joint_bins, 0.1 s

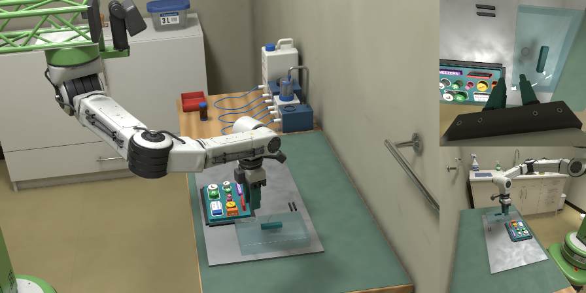R joints 65 84 -102 96 -97 79 16, 775 -124 897, -1 0 -100, 27 -96 0, 30. Torso joints 435. Base. Camera 598 -1555 1861, 6 88 -47, 99 -10 -7

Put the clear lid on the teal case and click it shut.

128 127 129 116 129 127 129 82 128 128 128 128
